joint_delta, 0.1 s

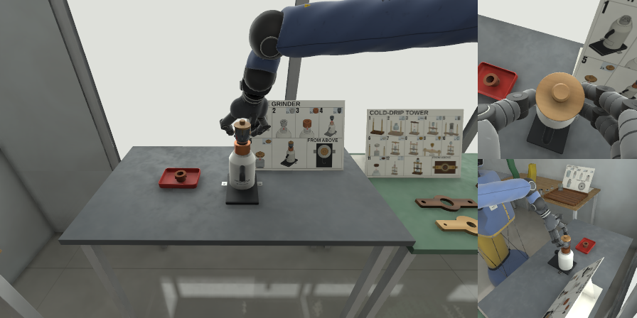R joints 126 44 -114 117 -69 -10 -108, 828 -228 243, 58 0 -82, -1 -100 -1, 54, tips 0 -38 176, 15 38 178, -15 39 178. Torso joints 508. Base. Camera 142 -30 584, 81 -22 -54, -27 -96 0

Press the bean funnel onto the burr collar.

R527500503500490526502516t500488500i500512500m500512500 B500500500
